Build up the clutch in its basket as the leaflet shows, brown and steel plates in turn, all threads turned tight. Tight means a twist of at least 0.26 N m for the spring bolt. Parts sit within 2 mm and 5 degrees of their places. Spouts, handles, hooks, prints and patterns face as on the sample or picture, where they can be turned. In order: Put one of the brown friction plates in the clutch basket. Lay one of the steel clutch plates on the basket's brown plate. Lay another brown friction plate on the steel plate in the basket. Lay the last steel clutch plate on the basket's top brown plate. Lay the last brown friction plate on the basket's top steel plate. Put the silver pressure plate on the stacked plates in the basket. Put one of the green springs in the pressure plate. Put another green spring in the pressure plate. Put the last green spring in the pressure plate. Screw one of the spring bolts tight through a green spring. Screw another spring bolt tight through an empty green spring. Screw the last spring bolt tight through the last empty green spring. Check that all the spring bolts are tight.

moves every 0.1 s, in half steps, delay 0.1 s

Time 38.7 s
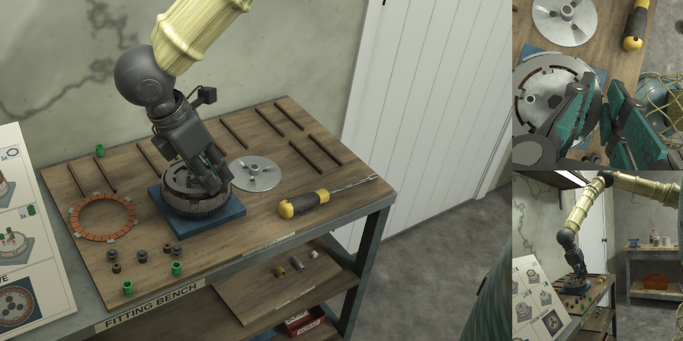C541 R494662430543590512553486416017e553525439

R500502496
hold
R501500498500500500510
R501500498500500500505
hold
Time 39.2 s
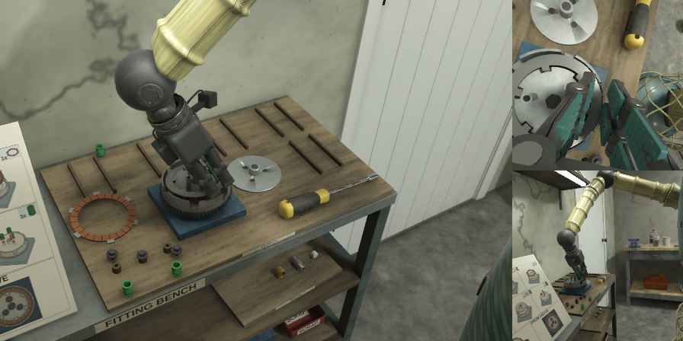C541 R494663430543590512553486416027e553525439

hold
hold
hold
R500492500
R500480500
R491452499496498502500
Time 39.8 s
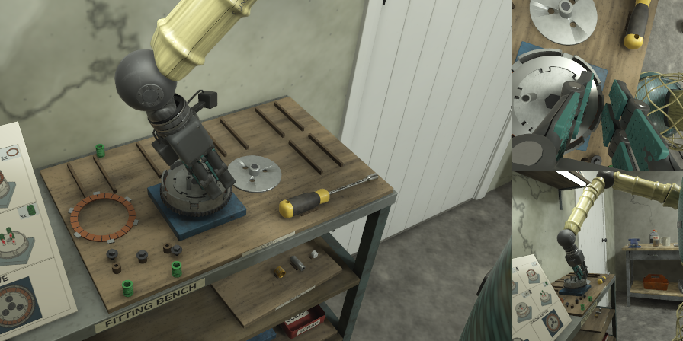C541 R494661430543590512553486416022e554524439

R478432499491498508500
R448438502479496520500
R419462504468492535506
R402496506462490542500
R398522505461488544500e536588558
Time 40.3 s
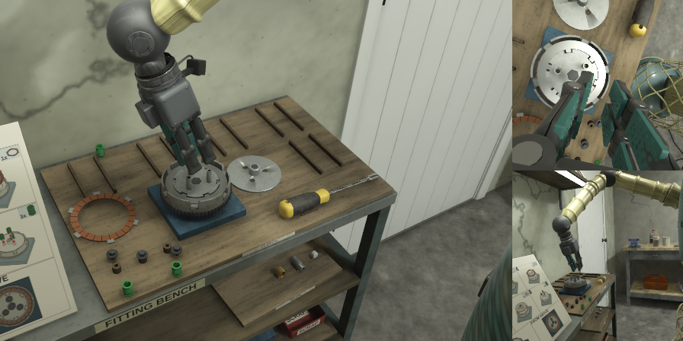C541 R481648430525597497560482422028e566526449

R398538505462488545500e526604552
R399546504466490547500
R403552504469490546500
R407558504469490546500
R408560503470492547500
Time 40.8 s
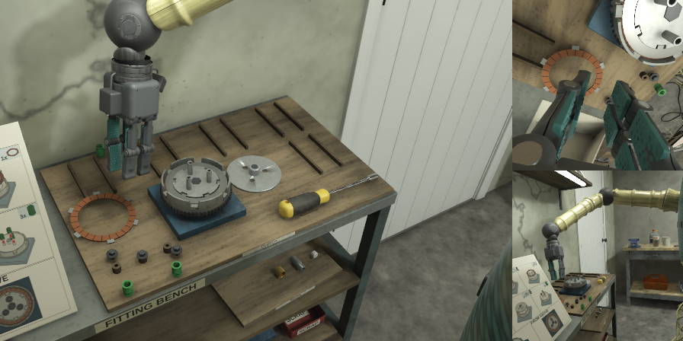C541 R453659431487593465575486435028e570558459

R413562503473494547500
R426554504478496538500
R445544503483498529500
R469524501492498518500
R491510499498500508500
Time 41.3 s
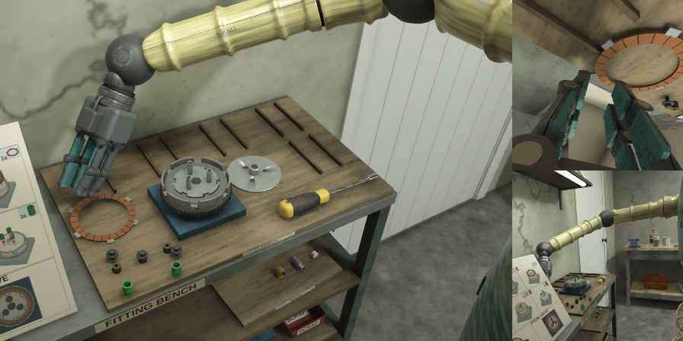C541 R434672432462575446581498441028e570588459

hold
hold
hold
hold
R499502497
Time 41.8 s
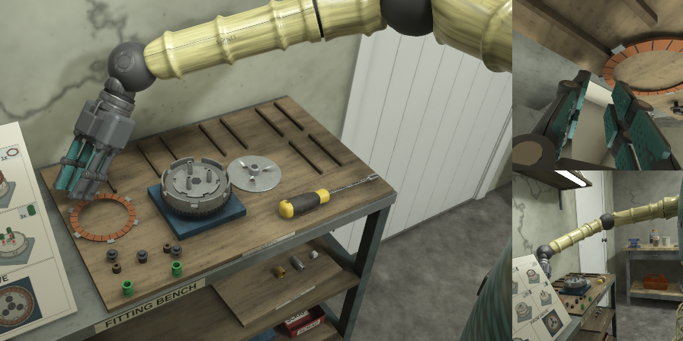C541 R434673432460574446581500441028e570589459

hold
hold
hold
R506508497507500508496
R510516494510502515500
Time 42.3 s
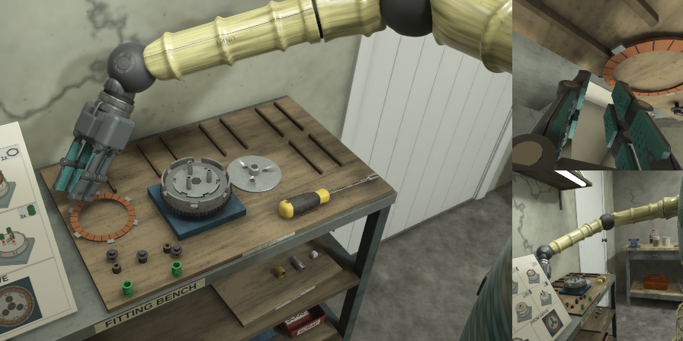C541 R434673431459574447581503441028e572589459

R509520496507502511500
R503518499
R498512499
hold
R500498500
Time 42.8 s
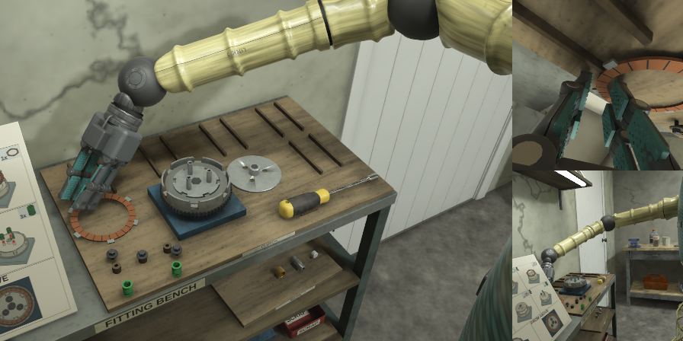C541 R435677431455574450580509440024e574591460

R502498501500500500484
hold
hold
hold
R498500499500500500495
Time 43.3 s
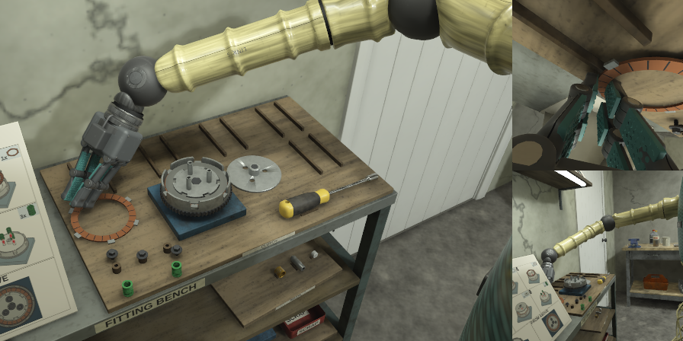C541 R435677431455574450580509440011e574591460

hold
hold
hold
R500492500
R503480499e500482504
R507454500500496500500e507464508
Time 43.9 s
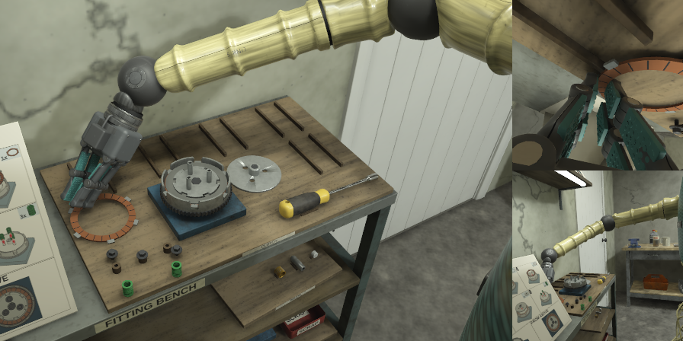C541 R435676431454574450580509440011e574589461

R516430500503490499500
R536414505504480498500
R558418503504470498500
R575430506503460499500
R586442508501450498500
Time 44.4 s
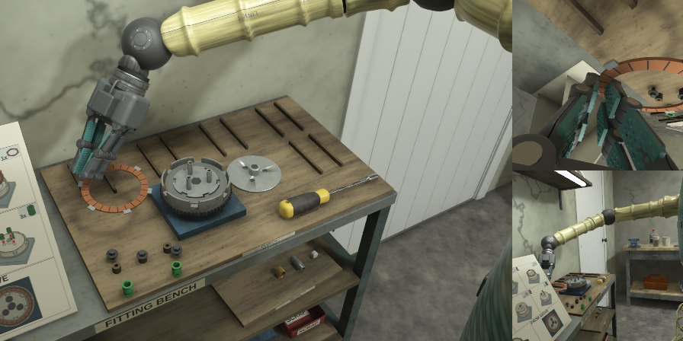C541 R445657432464576446589510455011e583577465

R596460509498446499500
R599474509496446502500
R584496507494454503500e527510509
R560512505493464500500
R531516502496480500500
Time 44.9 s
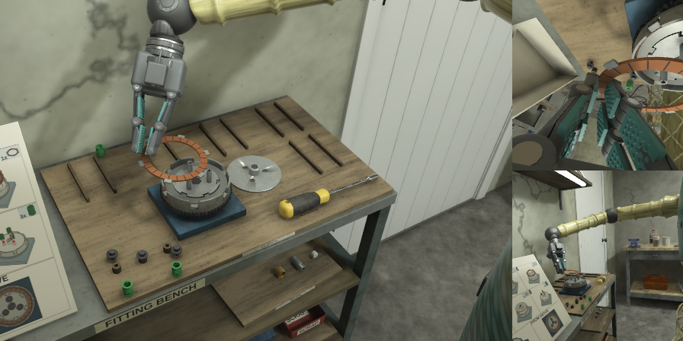C541 R469650434489574434599512498011e592578468

hold
hold
hold
R507508500
R513518501501500498500
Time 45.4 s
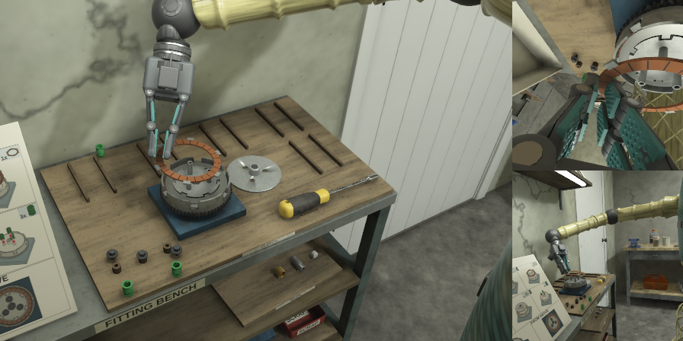C541 R471651435493573432599512503011e593579469

R515526502
R511532502500502500500
R504530500
R500522500
R498518499
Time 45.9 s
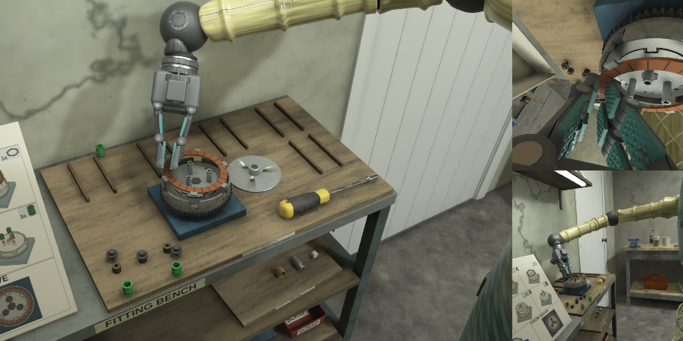C541 R474659435493573432599512502011e594583469

R501516498
R501508498
R500502500500500500510
R500500500500500500505
hold
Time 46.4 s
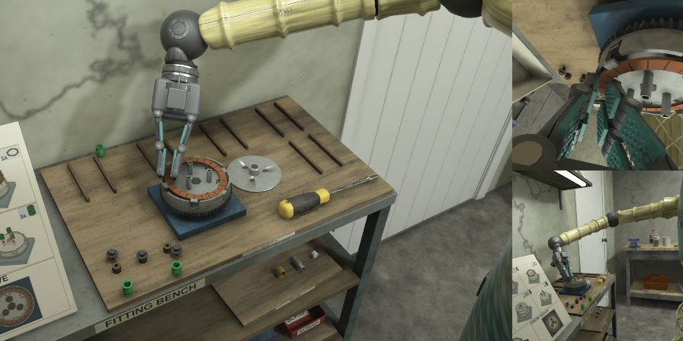C541 R474661435493573432599512502021e594584468

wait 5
R498498499
hold
R500498500
hold
hold
R501482498
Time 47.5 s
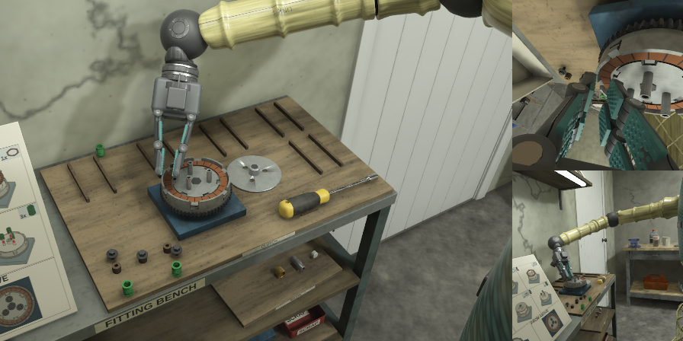C541 R474661435493573432599512502016e594584469

R502464501502498501500
R515454513510492506500
R533460526524482511500
R558486547538468518500
R575518562548456521500
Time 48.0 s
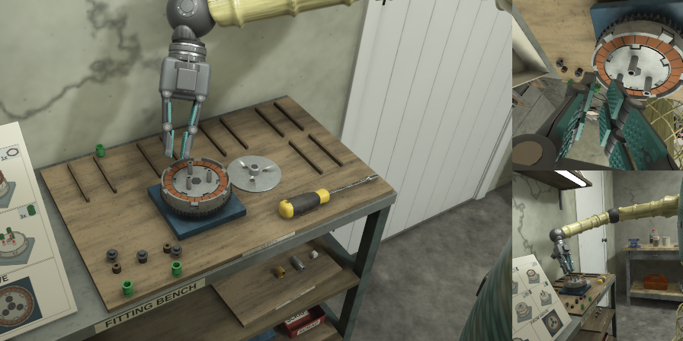C541 R481653441494583445596519519016e602574471

R579540567551452520500
R578550566551450516500
R576556565551450508500
R572556560546452504500
R561550551538458501500
